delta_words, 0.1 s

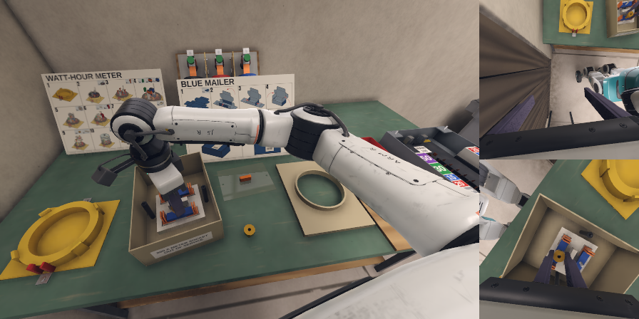R -167 417 253, 0 100 0, -65 0 76, 27. L -499 78 -192, 0 100 0, 94 0 34, 128. Base. Head -20 44. Camera 490, 0 69 72, 100 0 0

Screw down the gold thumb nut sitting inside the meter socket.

R cw 17 close 27 L right 0 B500500500
